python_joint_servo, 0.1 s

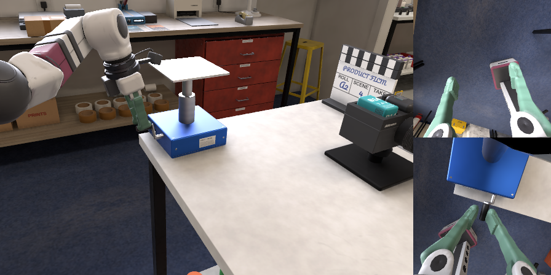R joints 4 57 104 46 -93 54, 398 -514 80, 19 -18 -97, -67 -74 1, 17. L joints 53 7 64 12 -115 13, 562 214 108, 0 0 -100, 0 -100 0, 100. Torso joints 835. Camera -192 -839 412, 84 24 -49, 30 -95 5
right.servo_j([0.073, 0.995, 1.813, 0.808, -1.622, 0.934])
right.gripper.move(0.017)
left.servo_j([0.929, 0.120, 1.118, 0.207, -2.003, 0.235])
left.gripper.move(0.100)
torso.move(0.835)

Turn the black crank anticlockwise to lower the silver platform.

right.servo_j([0.047, 0.984, 1.791, 0.853, -1.501, 0.938])
right.gripper.move(0.016)
left.servo_j([0.931, 0.117, 1.114, 0.205, -2.002, 0.235])
